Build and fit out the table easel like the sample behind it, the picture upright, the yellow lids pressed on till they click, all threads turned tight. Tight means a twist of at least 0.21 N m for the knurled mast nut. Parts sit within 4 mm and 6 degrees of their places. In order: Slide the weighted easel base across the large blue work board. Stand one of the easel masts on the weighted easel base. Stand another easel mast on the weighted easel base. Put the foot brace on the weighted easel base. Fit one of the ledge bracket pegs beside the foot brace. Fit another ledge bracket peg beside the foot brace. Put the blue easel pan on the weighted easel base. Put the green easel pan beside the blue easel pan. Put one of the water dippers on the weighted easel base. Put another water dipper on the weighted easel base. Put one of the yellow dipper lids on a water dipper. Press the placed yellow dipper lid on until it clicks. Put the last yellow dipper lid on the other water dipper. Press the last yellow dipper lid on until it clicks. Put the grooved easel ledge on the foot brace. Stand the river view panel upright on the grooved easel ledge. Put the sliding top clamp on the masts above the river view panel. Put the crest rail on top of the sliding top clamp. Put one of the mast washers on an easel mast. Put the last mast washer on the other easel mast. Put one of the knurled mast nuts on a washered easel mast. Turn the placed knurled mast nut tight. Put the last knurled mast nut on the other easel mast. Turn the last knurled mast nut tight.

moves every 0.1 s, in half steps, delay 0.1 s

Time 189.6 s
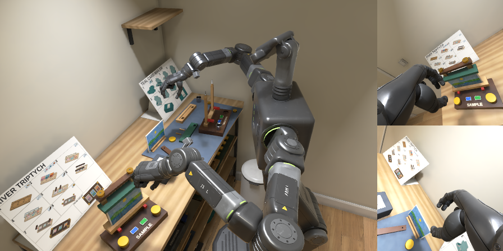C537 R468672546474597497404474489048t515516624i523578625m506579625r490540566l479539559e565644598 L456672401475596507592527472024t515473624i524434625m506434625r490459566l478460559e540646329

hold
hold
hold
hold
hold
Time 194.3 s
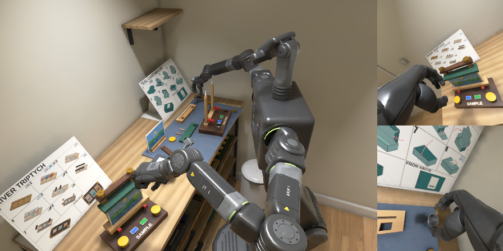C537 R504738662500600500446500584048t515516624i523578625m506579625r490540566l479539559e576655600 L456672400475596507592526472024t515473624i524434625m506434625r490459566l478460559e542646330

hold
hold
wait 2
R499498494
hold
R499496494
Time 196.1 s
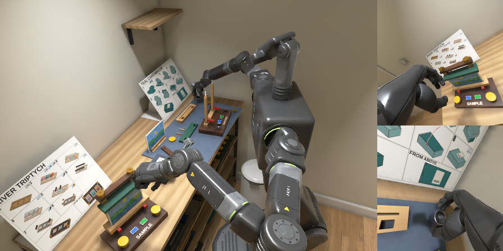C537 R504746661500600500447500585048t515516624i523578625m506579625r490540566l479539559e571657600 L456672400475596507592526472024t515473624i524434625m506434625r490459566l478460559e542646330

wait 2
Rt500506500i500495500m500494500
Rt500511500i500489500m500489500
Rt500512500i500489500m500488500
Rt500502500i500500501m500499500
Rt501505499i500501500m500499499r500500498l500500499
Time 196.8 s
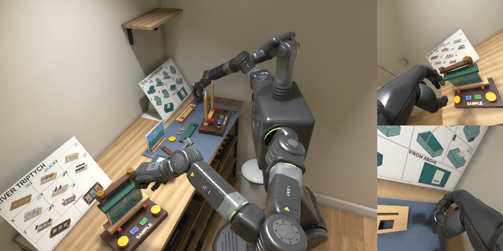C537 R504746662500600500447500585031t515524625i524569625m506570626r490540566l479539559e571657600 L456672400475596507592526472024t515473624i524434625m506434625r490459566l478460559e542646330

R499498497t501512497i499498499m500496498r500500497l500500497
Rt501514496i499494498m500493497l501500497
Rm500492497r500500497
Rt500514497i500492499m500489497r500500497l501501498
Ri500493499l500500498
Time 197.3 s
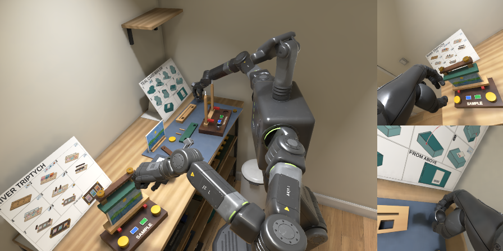C537 R504746661500600500447500585029t516526624i523569625m506571625r490540563l479539556e571657600 L456672400475596507592526472024t515473624i524434625m506434625r490459566l478460559e542646330

Rr500500497l500500498
Rt500516496l500500498
Rr500501497l500501498
R501492498
R505470496
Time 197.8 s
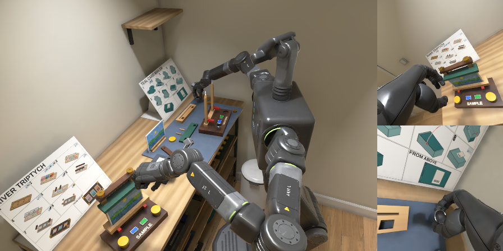C537 R504746661500600500447500585028t515525624i524568625m506570625r490540559l479540553e571657600 L456672400475596507592526472024t515473624i524434625m506434625r490459566l478460559e542646330

R514446490500502500500r499501499l500501499
R534424477501506503500
R558412464501508503500
R576410455502512504500i499495499r500501499
R585414448503514502500
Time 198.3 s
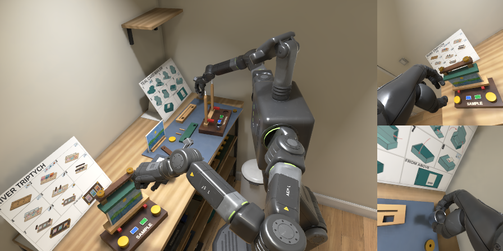C537 R510733658499600501449499586028t515525624i524568625m506570625r490542557l478542552e586654600 L456672400475596507592526472024t515473624i524434625m506434625r490459566l478460559e542646330

R589420442503516502500e623506464
R590430437503518502500
R588444426503524502500
R585462415504532501500
R573492402506544499500e558504467
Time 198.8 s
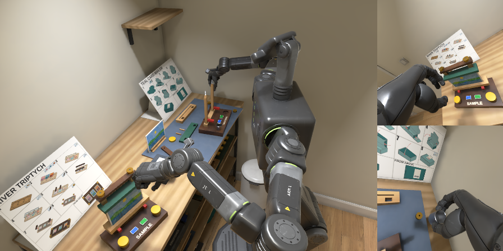C537 R532714644496600505463494593028t515525624i523568625m506570625r490542556l478542551e616655591 L457672400475596507592527472024t515473624i524434625m506434625r490459566l478460559e542646330

R553524396507550497500e524508485 Le501504498
R532552398508554498500e484510509 Le501502498
R517566406508554498500e451506527
R508574419507548497500e431506538
R506572437505538496500
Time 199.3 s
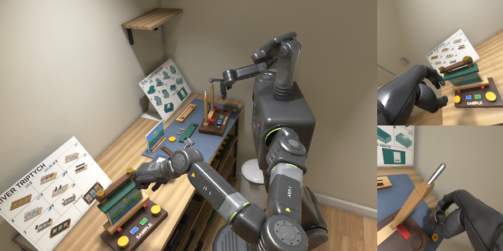C537 R545720620500599513505487599028t515525624i523568625m506570625r490542556l478542551e620656589 L457672399475596508592527472024t515473624i524434625m506434625r490459566l478460559e542646330

R504566457503524495500
R504554476502512497500e443488524
R501530491e467486514
R501512496498502499500
hold
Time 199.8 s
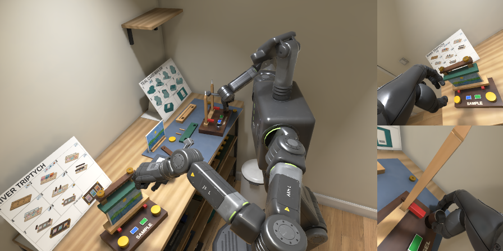C537 R546735610504599517523483596028t515525624i523568625m506570625r490542556l478542551e605655596 L456672400475596508592526472024t515473624i524434625m506434625r490459566l478460559e542646330

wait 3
R497498501
hold
R497498501
hold
hold
R497506501
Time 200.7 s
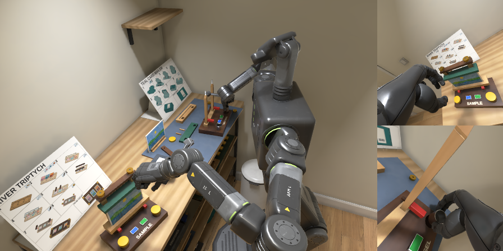C537 R546735610505599516523484596028t515525624i523568625m506570625r490542556l478542551e605655596 L457672400475596508592527472024t515473624i524434625m506434625r490459566l478460559e542646330

R497512501
R497514501501500498500
R497512498
Re487494506
R497502493
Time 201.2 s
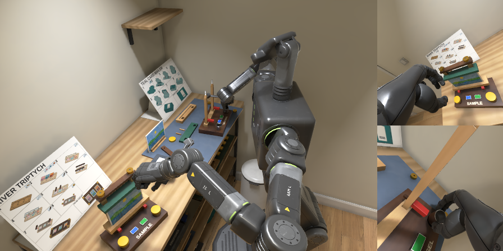C537 R546738611505599516523483596028t515525624i523568625m506570625r490542556l478542551e602655597 L457672400475596508592527472024t515473624i524434625m506434625r490459566l478460559e542646330

R497500493
R497500493497500501500
R498500499492500502500
R499502504483500503500
R502504508479504506500
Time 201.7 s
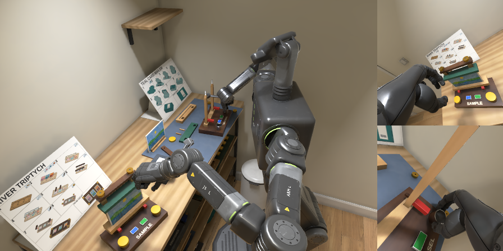C537 R545739610504599513523487596028t515526624i523568625m506570625r490542556l478542551e602654597 L457672400475596508592527472024t515473624i524434625m506434625r490459566l478460559e542646330

R501504510478508507500
R502506508482518505500
R500506507486524503500
R498504503494528501500
R497502501503524499500
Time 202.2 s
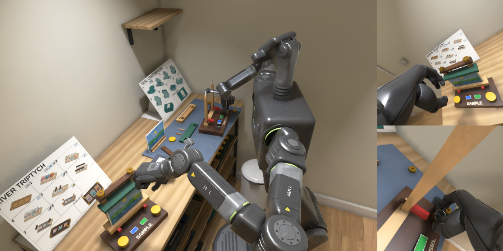C537 R546740611500600497536503593028t515526624i523568625m506570625r490542556l478542551e606655595 L457672400475596508592527472024t515473624i524434625m506434625r490459566l478460559e542646330

R498500499504516498500
hold
hold
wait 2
Rt500508498i500497499m500495498
Rt499500500i500499500m500499500
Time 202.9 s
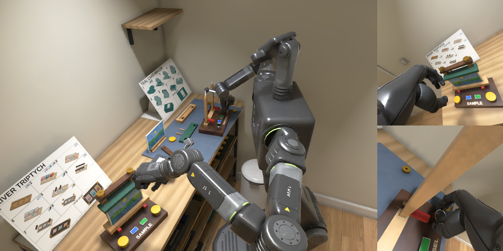C537 R546740612501600499545501589028t515526624i523568625m507570625r490542556l478542551e603655597 L457672400475596508592527472024t515473624i524434625m506434625r490459566l478460559e542646330

Rt500499500i500501500m500501500
Rt500499500i500502500m500502500
Rt500499500i500503500m500503500
Rt500498500i500503500m500503500
Rt500493500i500507500m500506500r500499502l500499501
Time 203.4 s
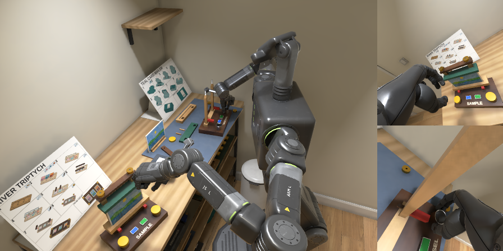C537 R546740612501600499545501589034t515523624i524570625m507573625r490542556l478542551e603655597 L457672400475596508592527472024t515473624i524434625m506434625r490459566l478460559e542646330

Rm500504500r500498506l501497503
Rl501498505
Rl500499503
Rr500500502l500500502
Rr500500502l500500502
Rr500500502
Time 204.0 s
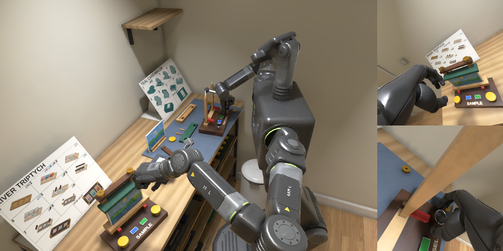C537 R546740612501600499545501589046t515516624i524577625m507578626r490540563l478539557e603655597 L457672400475596508592527472024t515473624i524434625m506434625r490459566l478460559e542646330

Rr500500502
Rr500500502l500500502
R498492499 Lt500504500i500496500m500496500
R498468499500498500500 L494500498t500509500i500491500m500491500
R499438497500492500500l501500501 L489498498t500514500i500486500m500486500
R503406495498480499500
R507384490497468498500
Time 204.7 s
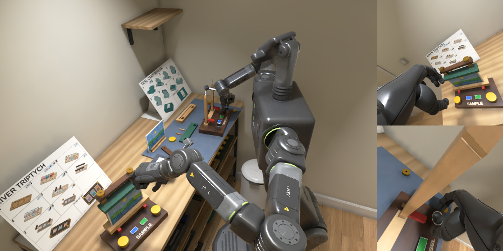C537 R546735612501600499543501590046t515516624i524577625m507578626r490540566l478539559e606655595 L456672400475596507592526472041t515481624i524425625m506425625r490459566l478460559e541646330

R509370487497458498500e578498463
R505368482497450498500e570502463 Le503494499
R487378472497444501500e547504473
R463394461497440501500e518506491
R437406453498438503500
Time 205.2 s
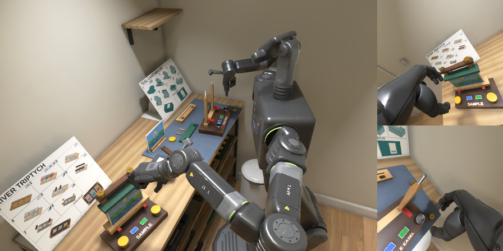C537 R547704608503600496508503600046t515516624i524577625m507578626r490540566l479539560e622654587 L456672399474596508592527472054t515488624i524419625m506419625r490459566l478460559e541645330

R418416446498438506500
R407428441499440509500
R399434435499442509500
R395442435499442509500e418500537
R393448433498444511500
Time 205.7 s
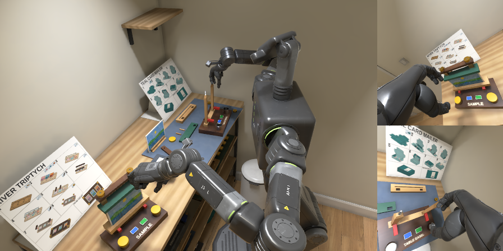C537 R527684594499600496457503590046t515516624i524577625m507578626r490540566l479539560e613654593 L455672400475596508592526472054t515488624i524419625m506419625r490459566l478460559e541645330

R389452433499446512500
R389456433499448512500
R388458430499446512500
R390462427501444513500
R392468423503444514500
